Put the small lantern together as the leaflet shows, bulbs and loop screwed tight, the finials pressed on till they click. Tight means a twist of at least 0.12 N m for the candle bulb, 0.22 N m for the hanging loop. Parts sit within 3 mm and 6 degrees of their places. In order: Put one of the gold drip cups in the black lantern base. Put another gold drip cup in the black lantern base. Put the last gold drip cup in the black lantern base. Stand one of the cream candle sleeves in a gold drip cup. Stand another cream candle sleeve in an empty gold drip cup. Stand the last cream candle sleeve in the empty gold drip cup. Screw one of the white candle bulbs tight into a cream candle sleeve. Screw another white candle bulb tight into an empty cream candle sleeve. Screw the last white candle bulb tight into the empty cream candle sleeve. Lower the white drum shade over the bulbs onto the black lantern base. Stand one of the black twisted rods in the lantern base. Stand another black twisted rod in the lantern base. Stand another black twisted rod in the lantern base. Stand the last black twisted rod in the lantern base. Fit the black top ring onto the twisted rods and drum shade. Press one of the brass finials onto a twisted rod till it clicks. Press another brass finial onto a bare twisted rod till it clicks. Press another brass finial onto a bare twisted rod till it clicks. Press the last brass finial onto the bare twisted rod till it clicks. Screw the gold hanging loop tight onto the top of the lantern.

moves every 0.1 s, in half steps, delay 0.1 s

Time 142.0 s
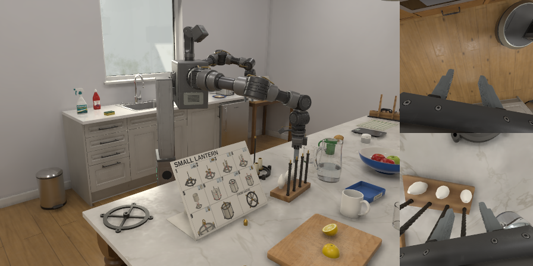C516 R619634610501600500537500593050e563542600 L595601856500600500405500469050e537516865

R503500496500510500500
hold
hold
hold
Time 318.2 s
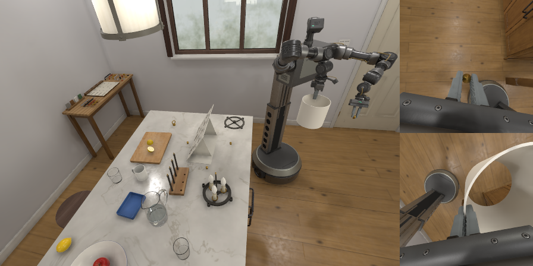C539 R680693554500600500464500407003e620605547 L767744556479588457410500544016e831666620

hold
hold
hold
R498498504498496499500 B500500500
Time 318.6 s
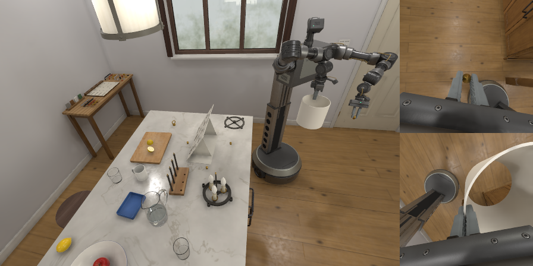C539 R679693553500600500464500407003e620605547 L767744556479588457410500544016e831666620

R496498503498494499500
hold
R498498499
hold
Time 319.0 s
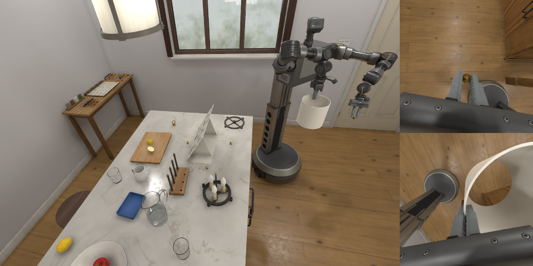C539 R679693554500600500466500406003e619606547 L767744556479588457410500544016e831666620

hold
hold
B504500497
B510500493
